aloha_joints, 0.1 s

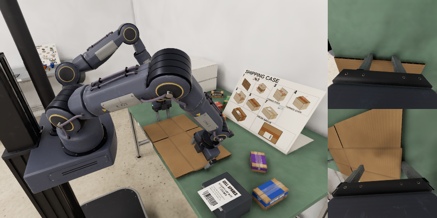R joints 35 58 15 87 -9 39 -18, 486 -259 44, 0 46 -89, -1 -89 -46, 110. L joints -13 67 -20 92 4 23 91, 489 147 13, 0 -5 -100, 100 -1 0, 55. Torso joints 584. Base. Camera 131 -784 621, 32 82 -48, 91 -41 -9
[-0.234, 1.175, -0.353, 1.609, 0.076, 0.410, 1.580, 0.50, 0.605, 1.014, 0.259, 1.523, -0.165, 0.682, -0.322, 1.00, 0.584, 0.000, 0.000, 0.000]

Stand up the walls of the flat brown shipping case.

[-0.238, 1.176, -0.353, 1.608, 0.078, 0.411, 1.581, 0.50, 0.594, 0.982, 0.265, 1.542, -0.156, 0.694, -0.309, 1.00, 0.584, 0.000, 0.000, 0.000]
